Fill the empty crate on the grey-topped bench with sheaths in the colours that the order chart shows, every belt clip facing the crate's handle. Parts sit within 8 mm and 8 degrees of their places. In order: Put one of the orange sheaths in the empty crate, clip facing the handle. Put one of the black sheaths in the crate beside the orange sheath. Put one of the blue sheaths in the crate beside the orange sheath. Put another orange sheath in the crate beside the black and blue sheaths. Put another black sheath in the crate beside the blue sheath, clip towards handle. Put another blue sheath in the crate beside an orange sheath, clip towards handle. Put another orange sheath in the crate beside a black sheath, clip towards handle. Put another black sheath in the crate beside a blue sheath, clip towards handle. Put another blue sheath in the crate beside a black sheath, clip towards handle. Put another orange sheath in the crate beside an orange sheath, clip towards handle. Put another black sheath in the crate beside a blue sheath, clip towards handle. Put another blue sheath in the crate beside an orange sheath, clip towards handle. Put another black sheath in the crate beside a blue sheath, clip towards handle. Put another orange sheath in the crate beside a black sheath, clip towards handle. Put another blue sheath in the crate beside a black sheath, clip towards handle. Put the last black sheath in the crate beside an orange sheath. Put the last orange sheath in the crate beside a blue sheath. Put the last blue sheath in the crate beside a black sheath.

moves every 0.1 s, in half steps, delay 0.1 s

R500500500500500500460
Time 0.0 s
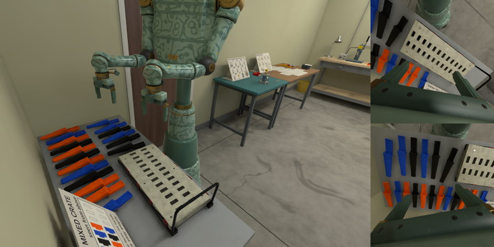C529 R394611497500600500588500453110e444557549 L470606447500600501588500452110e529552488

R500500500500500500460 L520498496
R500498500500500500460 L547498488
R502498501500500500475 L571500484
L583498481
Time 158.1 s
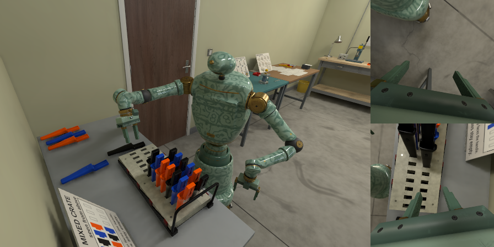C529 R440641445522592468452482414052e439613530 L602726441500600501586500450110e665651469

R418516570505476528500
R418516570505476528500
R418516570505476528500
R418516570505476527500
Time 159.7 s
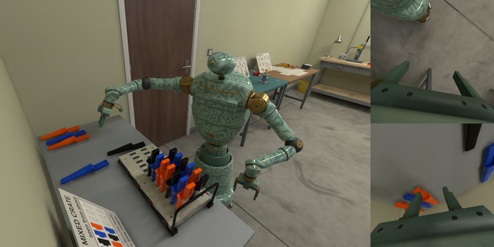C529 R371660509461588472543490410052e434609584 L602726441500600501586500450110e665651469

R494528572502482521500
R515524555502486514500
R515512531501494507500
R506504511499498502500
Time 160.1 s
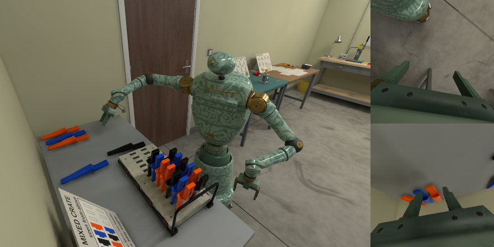C529 R368666525452581467556500417052e439604598 L602726441500600501586500450110e665651469

hold
hold
hold
B500496501
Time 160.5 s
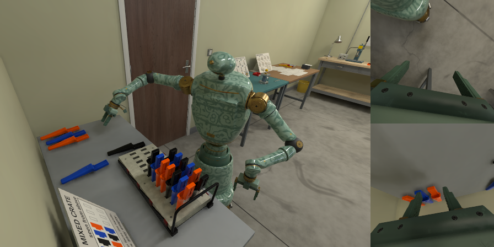C529 R369666526452581466557500418052e439603599 L602726441500600501586500450110e665651469

B500488503
B500480505
B500472507
B500465509
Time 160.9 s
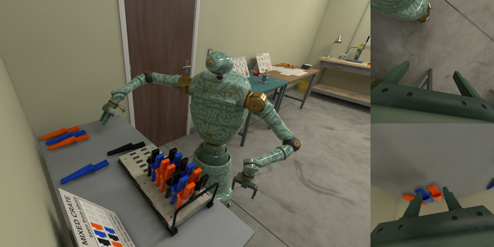C529 R365666527452581466557500418052e435603600 L599726444500600501587500450110e662651472

B500459511
B500454512
B500450513
B500447514
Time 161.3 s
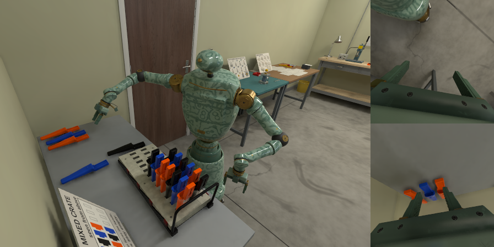C529 R350666529453581465560500420052e418603605 L587726454500600501588500453110e649651484

B499445515
B499446514
B500447514
B500450513
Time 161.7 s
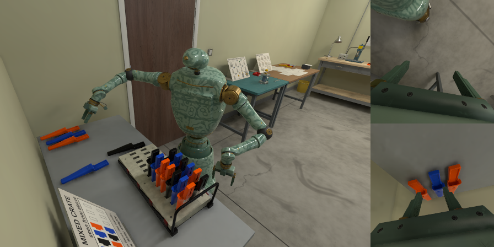C529 R331666531455581462564500423052e395603610 L570725467500600501590500457110e631651500

B500453512
B500459511
B500465509
B500472507
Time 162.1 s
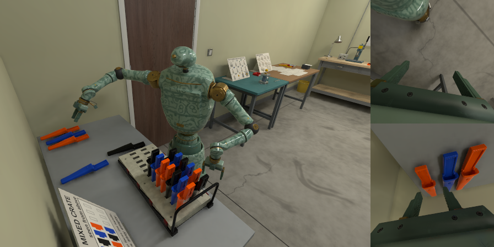C529 R314667532456581461566500425052e375603613 L556725477500600501592500461110e616651512

B500481505
B500489503
hold
hold
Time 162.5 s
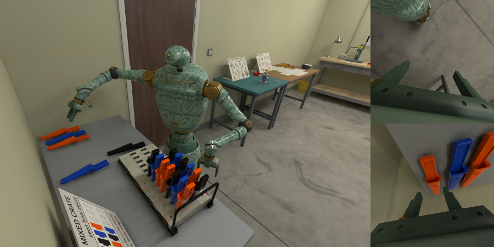C529 R307667533457581460568500426052e366603614 L549725481500600501593500462110e608651517

hold
hold
R504528500
R509556500
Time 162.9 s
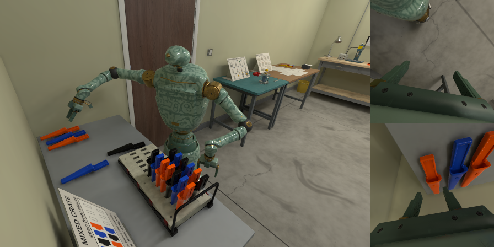C529 R307666533457581460568500426052e366603615 L549726481500600501593500462110e608651517

R507568499499502502500
R504566500
R504556502
R501538503500500500492
